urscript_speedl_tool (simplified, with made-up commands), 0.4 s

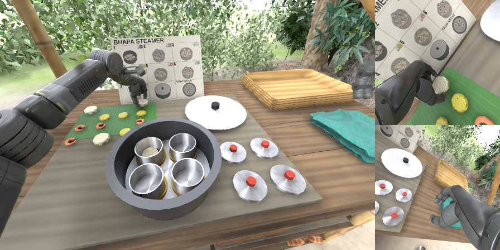R 346 138 241, 0 100 -1, 6 1 100, 33, tips 15 23 124, 23 71 125, 7 71 125, -10 40 66, -21 39 59. L -211 330 580, 0 100 0, -27 1 -96, 31, tips 15 -14 124, 15 -76 125, 6 -44 71, -10 -41 64, -21 -40 58. Base. Camera 380, -1 63 78, 100 1 0

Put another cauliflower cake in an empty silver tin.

right: speedl(in_tool([0.000, 0.000, 0.000, 0.00, 0.00, 0.00]), a=5)
right: rq_move(167)
right: set_thumb([0.000, 0.000, 0.000])
right: set_index([0.000, 0.000, 0.000])
right: set_middle([0.000, 0.000, 0.000])
right: set_ring([0.000, 0.000, 0.000])
right: set_little([0.000, 0.000, 0.000])
left: speedl(in_tool([0.126, 0.129, -0.102, 0.00, 0.00, 0.00]), a=5)
left: rq_move(179)
left: set_thumb([0.000, 0.000, 0.000])
left: set_index([0.000, 0.000, 0.000])
left: set_middle([0.000, 0.000, 0.000])
left: set_ring([0.000, 0.000, 0.000])
left: set_little([0.000, 0.000, 0.000])
set_base([0.000, 0.000, 0.000])
